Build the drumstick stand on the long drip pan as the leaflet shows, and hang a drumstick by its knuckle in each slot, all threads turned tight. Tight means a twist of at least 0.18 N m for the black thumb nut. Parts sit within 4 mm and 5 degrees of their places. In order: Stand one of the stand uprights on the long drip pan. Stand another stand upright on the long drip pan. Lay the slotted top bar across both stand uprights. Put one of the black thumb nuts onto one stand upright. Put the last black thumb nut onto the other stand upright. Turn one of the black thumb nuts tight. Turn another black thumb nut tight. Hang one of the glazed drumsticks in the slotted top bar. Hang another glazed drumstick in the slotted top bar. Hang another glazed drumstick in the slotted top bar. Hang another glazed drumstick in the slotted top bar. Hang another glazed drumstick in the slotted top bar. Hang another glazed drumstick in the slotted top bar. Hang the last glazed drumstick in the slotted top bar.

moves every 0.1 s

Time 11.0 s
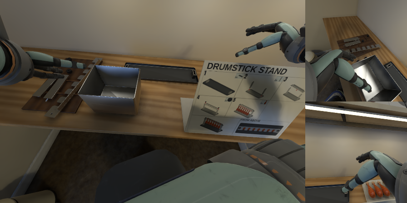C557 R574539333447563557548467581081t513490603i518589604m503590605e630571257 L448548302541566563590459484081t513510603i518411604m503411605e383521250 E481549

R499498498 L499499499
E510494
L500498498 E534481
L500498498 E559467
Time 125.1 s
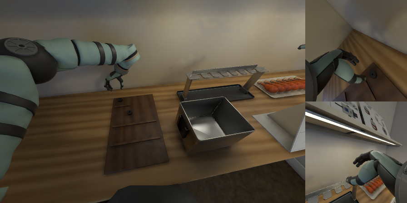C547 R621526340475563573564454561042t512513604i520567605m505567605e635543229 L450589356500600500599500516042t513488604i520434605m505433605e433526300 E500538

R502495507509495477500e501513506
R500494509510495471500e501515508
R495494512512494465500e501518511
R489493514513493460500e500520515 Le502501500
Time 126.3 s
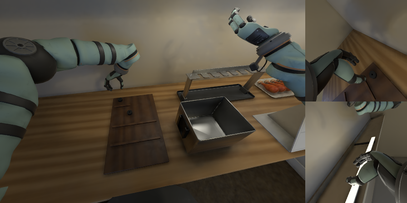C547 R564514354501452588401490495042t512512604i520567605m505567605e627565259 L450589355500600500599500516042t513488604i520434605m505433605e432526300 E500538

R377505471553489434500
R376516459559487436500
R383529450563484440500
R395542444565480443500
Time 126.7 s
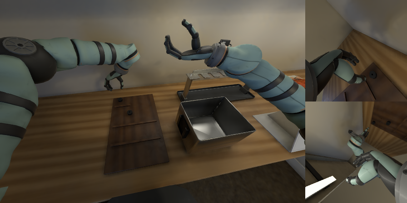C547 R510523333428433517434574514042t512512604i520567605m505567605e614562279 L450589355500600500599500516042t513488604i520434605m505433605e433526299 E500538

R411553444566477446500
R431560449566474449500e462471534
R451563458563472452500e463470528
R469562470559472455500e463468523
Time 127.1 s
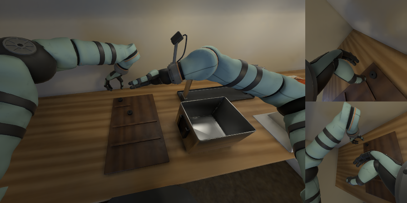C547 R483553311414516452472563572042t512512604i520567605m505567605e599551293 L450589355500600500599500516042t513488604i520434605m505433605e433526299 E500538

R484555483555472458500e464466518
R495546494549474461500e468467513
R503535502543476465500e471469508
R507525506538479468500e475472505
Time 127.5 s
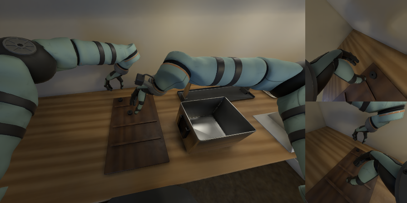C547 R483575310462586466462519590042t512512604i520567605m505567605e585537299 L450589355500600500599500516042t513488604i520434605m505433605e433526299 E500538

R509516509532482472500e479477503
R509510510525486477500e482480501
R507504509519490482500e485484500
R505501506513493487500e489490500
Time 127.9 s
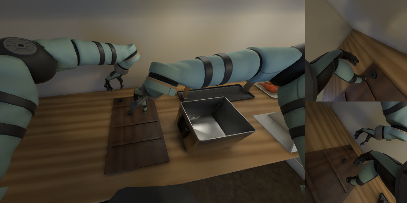C547 R488580316496600495447502585042t512512604i520567605m505567605e577528300 L450589355500600500599500516042t513488604i520434605m505433605e433526300 E500538

R503500503508496493500e495495500
hold
hold
R500498499
hold
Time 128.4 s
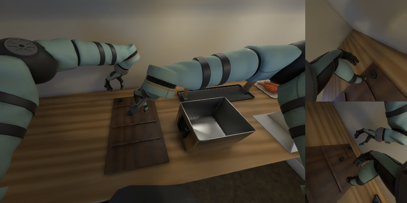C547 R489581317500600500445500584042t512512604i520567605m505567605e576526299 L450589355500600500599500516042t513488604i520434605m505433605e433526300 E500538

R499499499 L500500498
R495502502 L500510499
R488508508 L499520499
R478516516 L499515499
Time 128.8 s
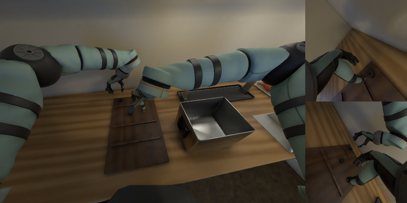C547 R485583320500600500445500584042t512512604i520567605m505567605e573528301 L450595356500600499599500516042t513488604i520434605m505433605e433529301 E500538

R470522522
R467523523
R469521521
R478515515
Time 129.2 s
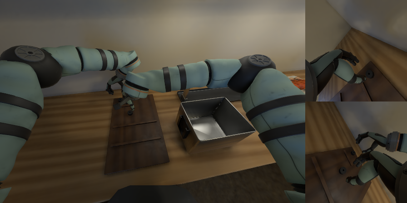C547 R471593329501600499445501584042t512512604i520567605m505567605e559535304 L450596355500600500599500516042t513488604i520434605m505433605e433530301 E500538

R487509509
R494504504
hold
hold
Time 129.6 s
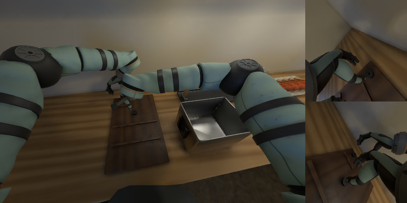C547 R469596331500600500445500584042t512512604i520567605m505567605e555538304 L450595355500600500599500516042t513488604i520434605m505433605e433530301 E500538

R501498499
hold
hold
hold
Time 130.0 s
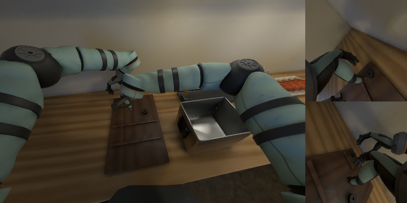C547 R469595332500600500445500584042t512512604i520567605m505567605e555538304 L450595355500600500599500516042t513488604i520434605m505433605e433530301 E500538

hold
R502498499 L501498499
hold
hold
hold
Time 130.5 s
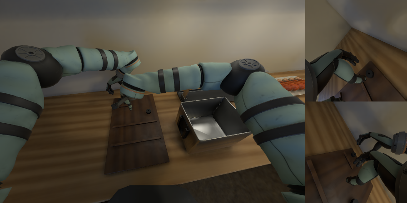C547 R469595332500600500445500584042t512512604i520567605m505567605e555538304 L450595356500600500599500516042t513488604i520434605m505433605e433530301 E500538

R507501499500501500500 L501501499
R515503500500503500500 L501504498
R526506502500506500500 L501507498
R535509502500509500500e527507500 L501510499
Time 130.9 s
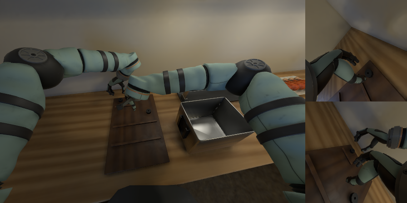C547 R475597332500600500450500586042t512512604i520567605m505567605e561538304 L450598356500600500599500516042t513488604i520434605m505433605e433531301 E500538

R540511502500510500500 L501512499
R540512503500509500500 L501513498
R531513502500507499500 L500513498
R520514501500505499500 L500515498
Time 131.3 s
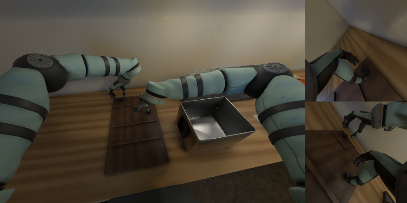C547 R491603334500600500461499592042t512512604i520567605m505567605e572540303 L450604355500600500599500516042t513488604i520434605m505433605e433535302 E500538

R510515500 L499516498
R503515499t500503500i500497500m500498500 L499514499t500497500i500502500m500503500
R500512499t500506500i500495500m500496500 L500509499t500494500i500505500m500505500
R500507499500501500500m500496500 L500504499m500505500
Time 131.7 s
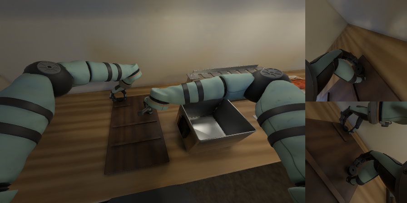C547 R494610334500600500463500593038t512514604i520564605m505565605e574544303 L451610355500600499599500516038t513486604i520435605m505435605e434539302 E500538

R500503498t500505500i500495500m500496500 Li500504500m500505500
R500500498500500500500t500504500i500496500m500496500 Lt500496500i500504500m500505500
Rt500504500i500496500m500496500 Li500504500m500505500
Ri500496500m500496500 Lt500496500i500504500m500505500
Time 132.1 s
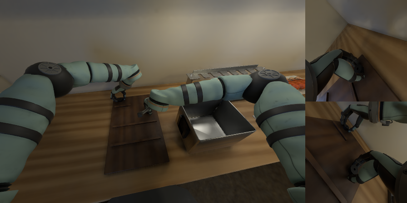C547 R494611334500600500464500593028t512519604i520560605m505561605e574545303 L450611355500600500599500516028t513481604i520440605m505441605e434540302 E500538

Rt500504500i500496500m500496500 Lt500496500i500504500m500505500
Rt500504500i500496500m500496500 Lt500496500i500504500m500505500
Rt500499500i500501500m500496500 Lt500501500i500504500m500500499
Ri500501500m500496500 Lt500496499i500501500m500502499
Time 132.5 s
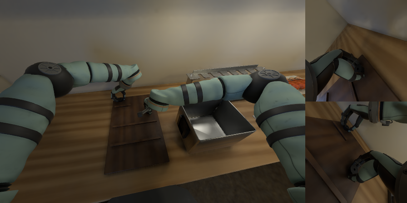C547 R494611334500600500464500593023t512521605i520557606m505557605e574545303 L450611355500600500599500516023t513480605i520444605m505444606e434540302 E500538

R500497499t501506499i500497500m500499500 L500498498t500488497i500503499m500505498
R500492499t501513497i499493499m500498499 L500492498t501481495i499506498m500508497
R501484499t501512498i499494499 L500483498501500500500t501486496i499505498
R505473500501501499500t501511497i499494498m500496498 L500471495502499500500i499506499
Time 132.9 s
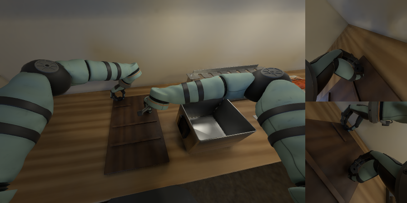C547 R494607334500600500464500593021t513523604i520557606m505556605e574543303 L451607355500600500599500516021t513477604i520444605m505444605e433537302 E500538

R512465501502503499500t501511497i499493498m500495498 L499461490504498499500
R523462503503506498500t501512497 L499455482508496499500t501486496i499507498m500508497
R534462505505508496500t501513496i499492498m500495498 L499452475511494499500t501484496i499508498m499509497
R539462506506509495500t501515496i499491498m500494498 L498451471513493498500t501482495i499509497m499510497e473469482
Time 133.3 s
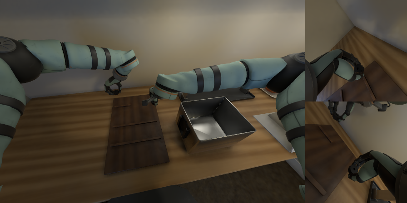C547 R504592336503600505471496596020t513523604i520556605m505555605e581531299 L450589349501599512598497521020t513478604i520445605m506445605e425523297 E500538

R540463507506510495500t501517494i499490497m500493497 L498451470514492498500e474472480
R540463508506511495500t502517494 L498451470513492498500e479474480
R541463508506511494500 L498452471513492499500
R541463507506510494500 L498459474511493499500
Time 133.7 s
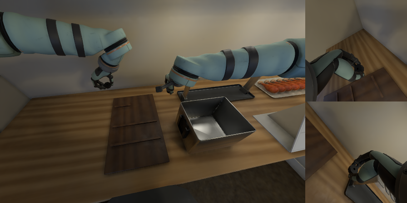C547 R522576340512598513486488598019t512524604i520556605m506555604e591520291 L449568337501594534595488530020t513477604i520445605m505445605e414510287 E500538

R541463507506510495500 L499468480508495499500
R541463508506510495500 L500479488505497499500
R541464509506510494500 L500490494502498500500
R538466508506510495500 L500496498
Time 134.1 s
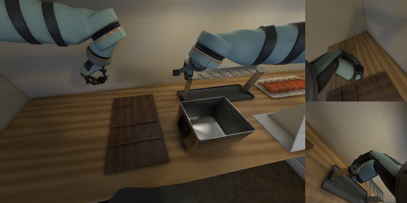C547 R540561345521596520499480598019t512524604i520556605m506555604e599512282 L449559332500591542593484534020t513477604i520445605m505445605e411505282 E500538

R532470506505509496500
R523479504503506497500
R513487501502504498500
R505493500t502514496i498491497m499494498
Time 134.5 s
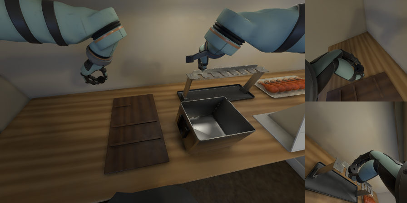C547 R550551347526594523508475596019t512524604i520556605m506555604e602509277 L449559332500591542593484534020t513477604i520445605m505445605e411505282 E500538

R501497500501501499500t501511497i499493498m499496499
hold
hold
hold
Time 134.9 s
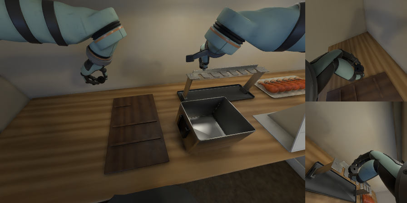C547 R551551347527593523508474596020t512524604i520556605m505555605e602509277 L449559332500591542593484534020t513477604i520445605m505445605e411505282 E500538

hold
hold
R499498498
hold
R499499499
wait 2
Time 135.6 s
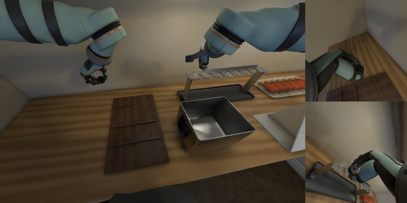C547 R550551347527593523508474596020t512524604i521556605m505555605e602509277 L449559332500591542593484534020t513477604i520445605m505445605e411505282 E500538

B500498500
B501493502
B501484503
B502476505
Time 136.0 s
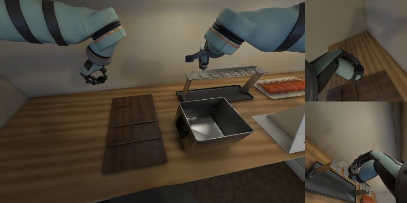C547 R551551347528593523508474596020t512524604i521556605m505555605e604509277 L449559332500591542593484534020t513477604i520445605m505445605e413505282 E500538

B503468507
B504460508
B504453509
B505448510
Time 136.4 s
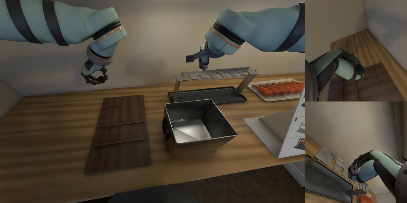C547 R551551347527593523508474596020t512524604i521556605m505555605e600509276 L449559332500591542593484534020t513477604i520445605m505445605e409505282 E500538

B505443511
B506438512
B506435513
B506432513
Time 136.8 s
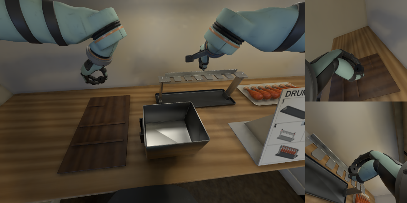C547 R550551347527593523508474596020t512524604i521556605m505555605e599509276 L449559332500591542593484534020t513477604i520445605m505445605e408505282 E500538

B507431514
B507431514
B506432513
B506433513
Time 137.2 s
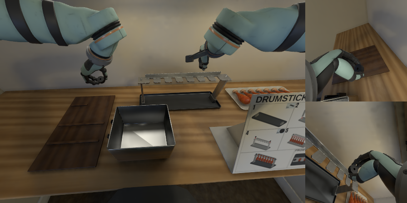C547 R550551347527593523508474596020t512524604i521556605m505555605e602509277 L449559332500591542593485534020t513477604i520445605m505445605e411505282 E500538

B506436513
B506440512
B506446511
Rt502511497i498492498m501495498 B505451510
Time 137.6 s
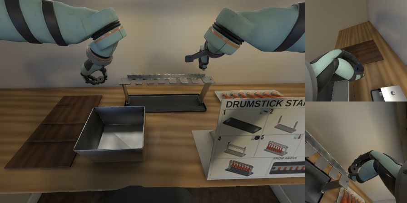C547 R550551347527594523508474596020t512524604i520556605m505555605e598509277 L449558332499591542593485534020t513477604i520445605m505445605e407505282 E500538

B504457508
B503464507
B502472506
B502480504
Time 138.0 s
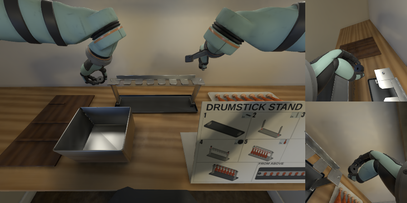C547 R550551347527594523508474596020t513523604i520556605m506555604e599509277 L448558332499591542593485534020t513477604i520445605m505445605e409505282 E500538

B501488502
Lt502482494i498509497m501509496
hold
hold
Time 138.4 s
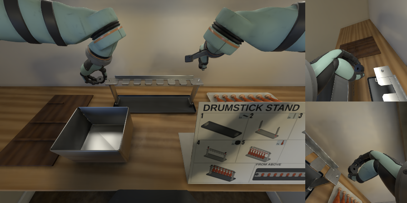C547 R550551347527593523508474596020t513523604i520556605m506555604e602509277 L449559332500591542593484534020t513478604i520445605m506445605e411505282 E500538

hold
hold
hold
hold
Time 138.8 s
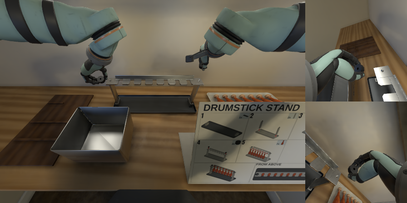C547 R550551347527593523508474596020t513523604i520556605m506555604e602509277 L449559332500591542593485534020t514478604i520445605m506445605e411505282 E500538

Rt500511497
hold
hold
R500501499 L500498501
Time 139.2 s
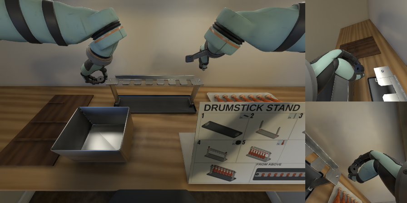C547 R550551347527593523508474596020t513523604i520556605m506555604e602509277 L449559332500591542593484534020t514478604i520445605m506445605e411505282 E500538

R500513500 L499498510
R500526501 L499500521
R502527503 L499504529
R505521504 L498508531
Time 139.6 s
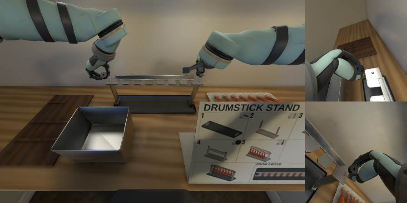C547 R551561348527593523508474596020t513523604i520556605m506555604e602512280 L448560342500591541593485535020t514478604i520445605m506445605e414506285 E500538

R504511502 L499510521
R501502499 L500509508
L499505501
hold
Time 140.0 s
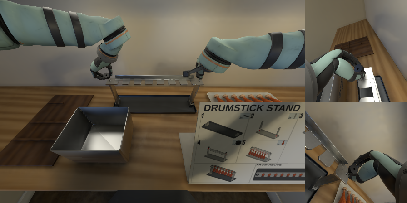C547 R552563349527593523508474596020t513523604i520556605m506555604e603514280 L448564346500591542593485534020t514478604i520445605m506445605e416510288 E500538

hold
hold
hold
R500499499
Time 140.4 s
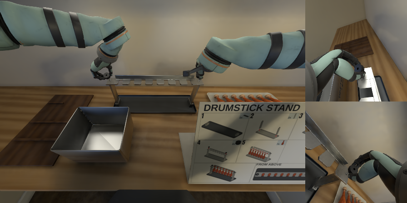C547 R552564349527593523508474596020t513523604i520556605m506555604e603514280 L448564346500591542593484534020t514478604i520445605m506445605e416510288 E500538

hold
R501501498 L500501499
R502504499 L501504499
R502506500 L501506500
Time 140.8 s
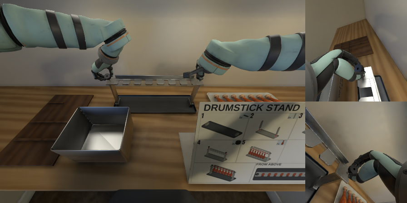C547 R552565349527593523508474596020t513523604i520556605m506555604e603514280 L448565347500591542593484534020t514478604i520445605m506445605e416511289 E500538

R503506500 L501506501
R503503500 L500503502
R503500501 L499499502
R503499501 L499498502
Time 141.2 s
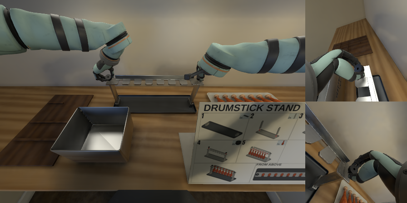C547 R554567349527593523508474596020t513523604i520556605m506555604e604516280 L448567348500591542593485534020t514478604i520445605m506445605e417512289 E500538

R502498501499500502500 L500499503498500500500
R502499501495500507500 L500499503492500500500
R503499502490500511500 L500499503485500500500
R504499502488500514500 L500498503482500500500
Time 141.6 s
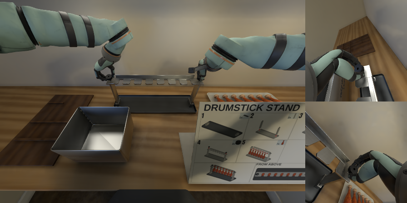C547 R555567350516598513511485598020t513523604i520556605m506555604e606517279 L449567349500596526593490537020t514478604i520445605m506445605e422512291 E500538

R503500501489500514500m499496498 L500499503482500500500
R502500500491500512500t501513497m499495498 L500500502482500500500
R501499500494500509500t501511497 L499500501484500501500
R500499499497500504500i500492498m500496499 L499499500491500500500
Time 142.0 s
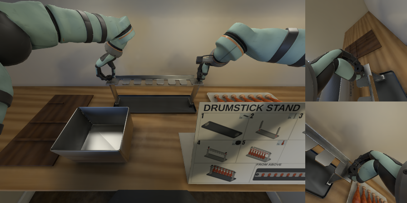C547 R555568350500600501512499599020t512523604i520556605m505555604e609520278 L448568350500600501592500538020t514478604i520445605m506445605e433512294 E500538

R499498499499500501500 L499499499497500500500
Lt500484496i499507498m499507498
Lt500487496i499506498m499506498
hold
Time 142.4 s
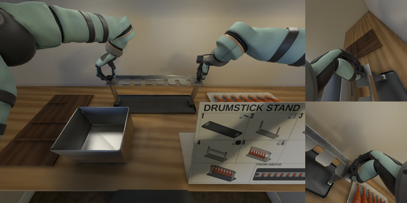C547 R555568350500600500512500599020t512523604i521556605m505555604e609520278 L448568350500600500592500538020t513478604i520445605m505445605e435513295 E500538

R500499499 Lt500487497
hold
hold
hold
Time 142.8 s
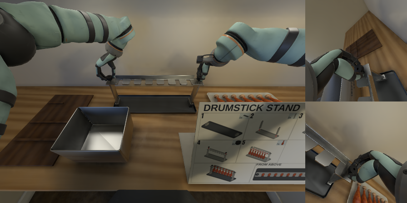C547 R555568350500600500512500599020t512523604i521556605m505555604e609520278 L448568350500600500592500538021t513478604i520445605m505445605e435513294 E500538

hold
hold
R499499498 L499500498
R499501498 L499501498
R499501499 L499502498
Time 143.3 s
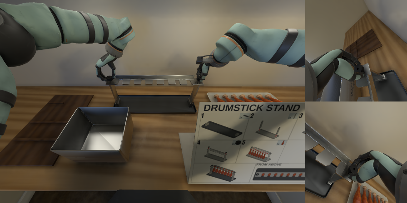C547 R555569350500600500512500599020t512523604i521556605m505555605e609520278 L448569350499600500592500538021t513478605i520445605m505445605e435513295 E500538

R499501499500503500500 L499501498500503500500
R499500499500519500500 L499501499499520500500t501486496m500507498
R499500499499537500500t502513497i498493498 L499501499499538500500t501484495i499507498e475495493
R498500499499546500500t503515496i498492498m500494498 L498500499500545499500t501482494i499508498m500508497
